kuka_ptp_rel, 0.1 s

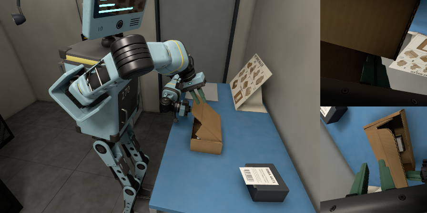R joints 134 20 -114 111 89 -66 7, 459 -54 257, 46 1 -89, -88 14 -46, 20. L joints 72 27 -107 119 -26 -101 109, 463 99 100, 99 7 -13, -8 99 -8, 2. Torso joints 513. Base. Camera 472 -775 672, -23 81 -53, 97 25 -4

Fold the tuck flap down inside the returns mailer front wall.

R: PTP_REL {A1 -0.21, A2 -0.59, A3 0.05, A4 -0.63, A5 0.39, A6 -0.26, A7 -1.09}
L: PTP_REL {A1 0.01, A2 -0.09, A3 0.02, A4 -0.06, A5 0.03, A6 -0.03, A7 -0.04}
L: GRIP(0.0)
